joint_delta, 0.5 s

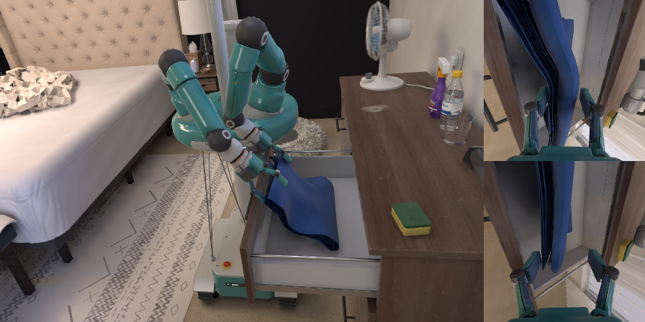R joints -28 71 81 44 25 -12, 497 223 848, 0 63 -77, 0 77 63, 80. L joints -18 54 137 -80 57 103, 320 230 841, 1 64 -77, 0 77 64, 55. Torso joints 583. Camera 1422 364 1480, -85 -21 -48, -18 98 -12

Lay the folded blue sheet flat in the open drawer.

R542394592493527473507 L509488504495481491490
